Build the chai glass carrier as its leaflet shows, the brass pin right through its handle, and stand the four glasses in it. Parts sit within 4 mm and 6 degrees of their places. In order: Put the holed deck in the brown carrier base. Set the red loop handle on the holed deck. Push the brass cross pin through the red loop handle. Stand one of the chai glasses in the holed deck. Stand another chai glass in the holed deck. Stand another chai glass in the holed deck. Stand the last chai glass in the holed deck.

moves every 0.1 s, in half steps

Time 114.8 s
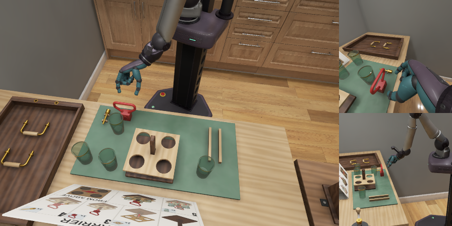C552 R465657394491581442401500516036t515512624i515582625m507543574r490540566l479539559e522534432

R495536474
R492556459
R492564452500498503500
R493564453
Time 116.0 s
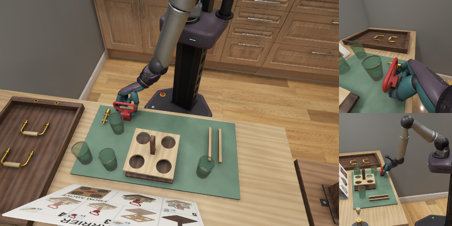C552 R463675381491581442401500515025t515519624i515574625m507543574r490540566l479539559e520552416

R498498501t500504500i500495500
Rt500504500i500499500
Ri500496499
R500486503t501510498i501489497m500500498r500500498l500501498
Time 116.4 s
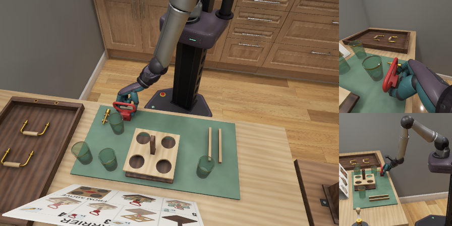C552 R463675381491581442401500515023t515520625i515572625m507543574r490540566l479539559e521552416

R500464503498498501500t501516496i502481495m500500497r500500497l501500497
R500438503495492504500t502518496m500500497l501500497
R498420504493480508500t502519496i503481496m500500497r500500497l501501497
R496414505488468511500m500500497r500500497l500500498
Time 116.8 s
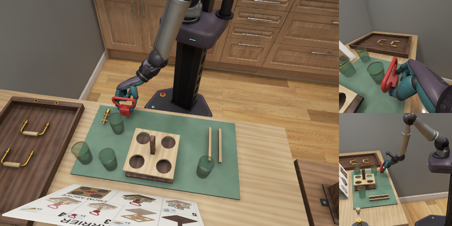C552 R463666381492579440400497509021t515521624i515570625m507544570r491540562l479539555e520545421

R496416505486460515500m500500497l500500498
R497420502486458515500m500500497r499500497l500500498
R502424499486456515500
R506430491488456514500m500500497r500501497l500501498
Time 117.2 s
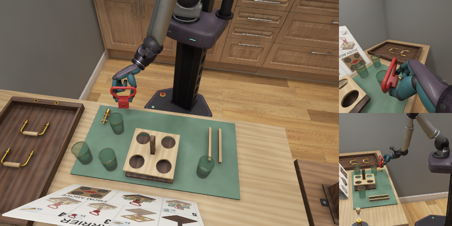C552 R463652380501575433402488485021t515521624i516570626m507544567r490540559l479540553e513536430

R509438486488454514500
R515446474491454512500m500500497r500501498
R519454466494454512500e480484527
R526460454497452512500m500501498r499501499l500501499
